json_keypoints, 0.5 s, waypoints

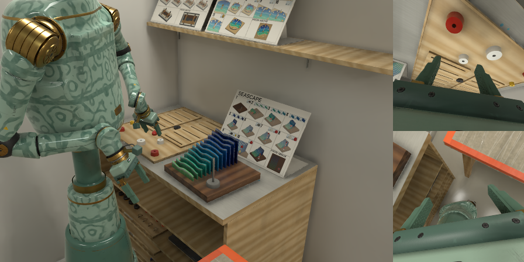R 249 -142 1034, 49 -1 -87, -1 -100 0, 110. L 148 392 995, 18 41 -89, -92 39 -1, 68. Base. Camera 578 -1115 1707, -13 90 -41, 99 15 1
{"right": {"points": [189.6, -140.9, 1138.4, 249.3, -76.8, 1033.7, 248.2, -206.8, 1034.3]}, "left": {"points": [126.7, 342.2, 1102.5, 108.0, 408.9, 995.1, 188.9, 375.0, 995.8]}, "base": [0.0, 0.0, 0.000]}

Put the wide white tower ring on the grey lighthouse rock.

{"right": {"points": [189.6, -140.7, 1138.4, 249.3, -76.8, 1033.7, 248.1, -206.8, 1034.4]}, "left": {"points": [52.9, 410.6, 1052.0, 22.1, 472.7, 944.7, 107.9, 454.3, 945.3]}, "base": [0.1, -0.1, 0.000]}
